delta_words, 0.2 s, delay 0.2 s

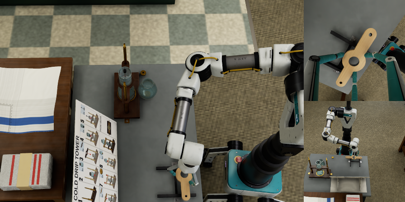R 188 1562 409, 0 100 0, 100 0 3, 69, tips 0 -42 199, 34 21 199, -35 21 199. Camera 1614, 3 90 44, 100 -3 0

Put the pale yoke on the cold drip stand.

R left 44 up 79 away 80 tipaway 0 close 15t500526495i473478491m528477492
